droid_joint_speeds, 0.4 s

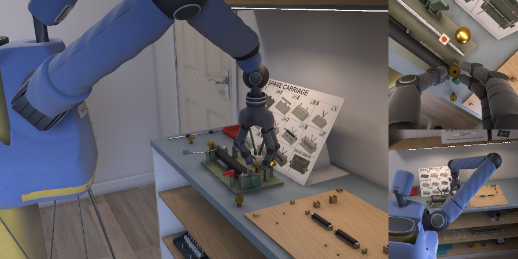R joints 131 39 -132 118 -63 21 -156, 683 -251 96, 1 1 -100, 74 -67 0, 25, tips 0 -24 176, 15 23 178, -15 23 178. Torso joints 587. Base. Camera 323 -1454 597, 13 94 -30, 99 -15 -5

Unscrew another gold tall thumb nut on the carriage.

[-0.09, 0.05, 0.16, -0.02, -0.14, -0.02, 1.81, 0.84, 0.000, 0.000, 0.000, 0.000, 0.000, 0.000, 0.000, 0.000, 0.000, -0.001, 0.000, 0.000, 0.000]
